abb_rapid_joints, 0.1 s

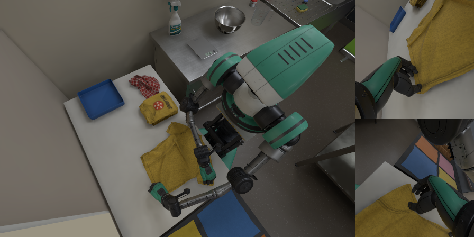R joints 42 4 -58 98 49 -79 -18, 352 162 895, -1 -3 -100, 6 100 -3, 30, tips 15 24 125, 21 69 126, 4 69 125, -12 69 121, -27 71 109. L joints 60 13 -42 43 76 -68 -83, 629 86 836, 19 -2 -98, -4 100 -3, 31, tips 16 -23 124, 21 -69 125, 4 -69 125, -12 -69 122, -28 -72 109. Torso joints 291. Base. Camera 613 160 1916, -28 -34 -90, -83 55 5
T_ROB_R: MoveAbsJ [42.3,4.3,-58.3,98.3,48.6,-79.2,-18.5], vmax, fine, tool0;
T_ROB_R: g_MoveTo 29.5;
T_ROB_R: Set_thumb [15.2,24.3,124.8];
T_ROB_R: Set_index [20.9,68.7,125.5];
T_ROB_R: Set_middle [3.9,68.9,125.5];
T_ROB_R: Set_ring [-12.4,69.3,121.4];
T_ROB_R: Set_little [-27.3,71.3,109.3];
T_ROB_L: MoveAbsJ [59.7,13.1,-41.7,42.8,76.3,-67.6,-83.3], vmax, fine, tool0;
T_ROB_L: g_MoveTo 31.4;
T_ROB_L: Set_thumb [15.8,-22.6,124.3];
T_ROB_L: Set_index [21.0,-69.5,125.3];
T_ROB_L: Set_middle [4.1,-68.6,125.4];
T_ROB_L: Set_ring [-12.4,-69.0,122.0];
T_ROB_L: Set_little [-28.0,-71.6,109.4];
Set_torso [290.7];
Set_base [0.0,0.0,0.0];

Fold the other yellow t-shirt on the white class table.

T_ROB_R: MoveAbsJ [42.5,1.3,-60.2,95.6,47.1,-78.4,-17.6], vmax, fine, tool0;
T_ROB_R: g_MoveTo 29.3;
T_ROB_R: Set_thumb [15.1,24.6,124.7];
T_ROB_R: Set_index [20.9,69.2,125.4];
T_ROB_R: Set_middle [3.9,69.1,125.5];
T_ROB_R: Set_ring [-12.4,69.0,121.4];
T_ROB_R: Set_little [-27.3,71.5,109.4];
T_ROB_L: MoveAbsJ [59.7,12.7,-41.8,41.7,76.3,-67.4,-83.9], vmax, fine, tool0;
T_ROB_L: g_MoveTo 29.5;
T_ROB_L: Set_thumb [17.7,-24.4,124.3];
T_ROB_L: Set_index [21.1,-68.9,125.6];
T_ROB_L: Set_middle [4.1,-68.7,125.7];
T_ROB_L: Set_ring [-12.3,-69.1,122.0];
T_ROB_L: Set_little [-28.0,-71.8,109.4];
Set_base [0.1,0.0,0.0];
